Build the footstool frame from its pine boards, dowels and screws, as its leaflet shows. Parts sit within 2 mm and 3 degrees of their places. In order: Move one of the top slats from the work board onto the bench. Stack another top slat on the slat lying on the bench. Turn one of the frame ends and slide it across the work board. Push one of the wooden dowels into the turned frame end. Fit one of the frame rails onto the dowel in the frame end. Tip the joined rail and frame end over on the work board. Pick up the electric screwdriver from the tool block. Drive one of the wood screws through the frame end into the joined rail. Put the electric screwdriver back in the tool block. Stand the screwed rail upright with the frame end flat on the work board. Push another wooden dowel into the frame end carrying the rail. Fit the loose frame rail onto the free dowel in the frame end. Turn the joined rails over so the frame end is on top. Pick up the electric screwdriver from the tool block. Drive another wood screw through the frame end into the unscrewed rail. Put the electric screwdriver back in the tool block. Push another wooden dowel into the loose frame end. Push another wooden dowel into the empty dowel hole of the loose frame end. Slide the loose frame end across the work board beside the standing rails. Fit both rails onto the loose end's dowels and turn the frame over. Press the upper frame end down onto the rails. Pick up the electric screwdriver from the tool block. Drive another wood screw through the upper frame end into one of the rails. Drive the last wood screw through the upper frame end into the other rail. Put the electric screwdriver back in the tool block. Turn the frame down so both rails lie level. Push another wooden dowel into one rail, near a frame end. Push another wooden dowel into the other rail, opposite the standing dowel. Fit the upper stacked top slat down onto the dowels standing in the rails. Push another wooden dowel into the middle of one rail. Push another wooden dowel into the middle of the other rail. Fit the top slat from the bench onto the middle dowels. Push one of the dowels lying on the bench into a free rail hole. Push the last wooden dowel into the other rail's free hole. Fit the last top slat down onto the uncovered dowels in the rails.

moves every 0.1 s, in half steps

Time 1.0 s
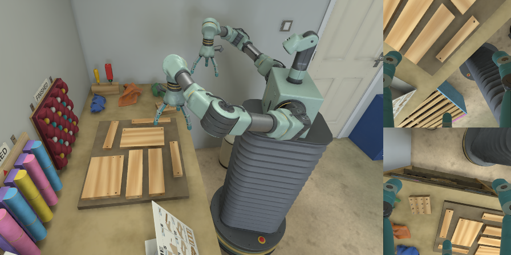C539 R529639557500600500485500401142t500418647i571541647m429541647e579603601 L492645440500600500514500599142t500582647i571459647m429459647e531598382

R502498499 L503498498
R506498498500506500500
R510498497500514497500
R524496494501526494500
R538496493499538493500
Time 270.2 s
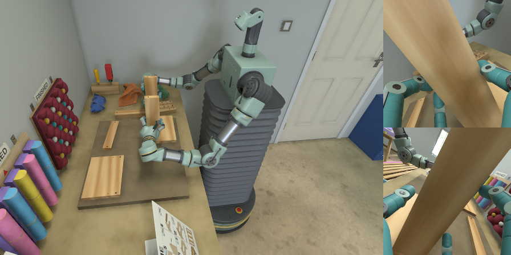C539 R448680538518500402402500482108t500438647i554531647m446531646e508683601 L458681481486501599599500514055t500556646i512477641m489478641e535692433

R505496481
R504496492
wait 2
Rt500505499i497499499m504498500
Rt500506499i491495499m505497500
Rt500505500i496498500m505497500
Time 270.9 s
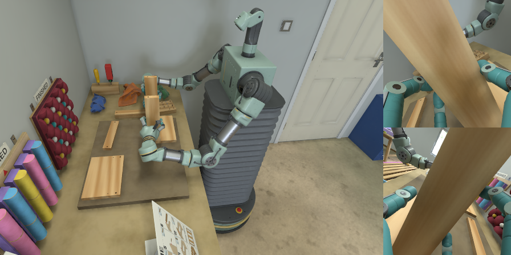C539 R448680537518500402402500482101t500442646i551529646m449529646e508684600 L458681481486501599599500514055t500556646i512477641m489478641e535692433

Ri495497500m505497500
Rm505498500
Rt500502500i497498500
Rt500503500m500499500
Rt500505500i492495500m507495500
Rt500519498i475485496m524485496 Li491524491
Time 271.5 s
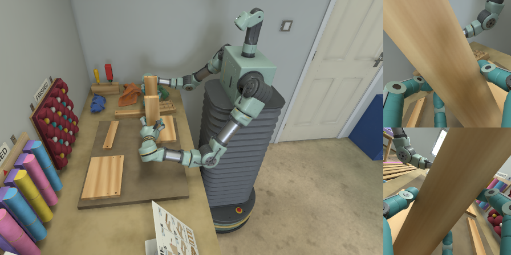C539 R448680537518500402402500482092t500444647i546527646m454527646e508684600 L458681481486501599599500514055t500556646i512477641m489478641e535692433

Rt500532494i461477487m539477487
Rt500533494i466477488m534477488
Rt500526496i488482495m513482495
Rt500518498i510486501m490486501
Rt500512500i519490503m482490503
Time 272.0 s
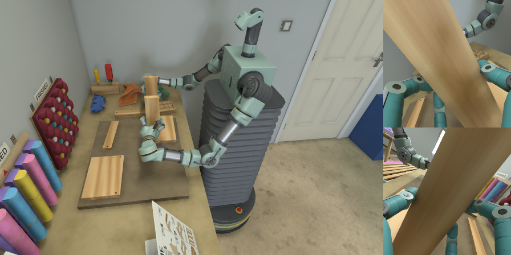C539 R448680537518500402402500482065t500444646i523523644m477523644e508684600 L458681481486501599599500514055t500556646i512477641m489478641e535692434

Rt500509500i519494503m481494503
Rt500507500i516497501m484497501
Rt500513500i508495500m492495500
Rt500523498i489486497m511486497
R500498497500498500500t500535494i472477489m528477489
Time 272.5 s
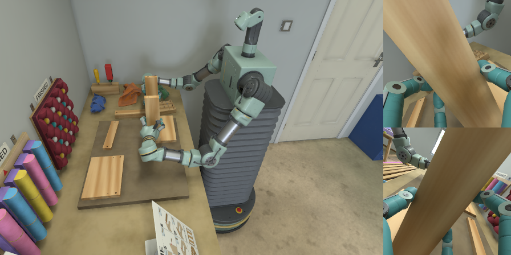C539 R448680537517500402402500483083t500443647i540524647m460523646e508684600 L458681481486501599599500514055t500556646i512477641m489478641e535692433

Rt500539492i468474486m532474486
R499498496500496500500t500545488i469472484m531472484
R500496497500496500500t500543490i472478485m528478485
R499496496500496500500i478479487m522479487
hold
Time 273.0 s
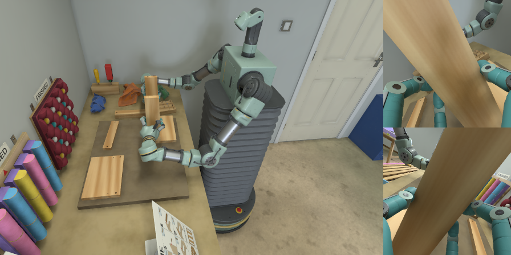C539 R448680536520499402402500480058t500443646i517522642m483522642e507683600 L457681481486501599599500514055t500556646i512477641m489477641e535692433

R499496498501498502500i487478490m513477490
hold
Ri486478490m514478490
hold
hold
R504478499e494500492 L504480499
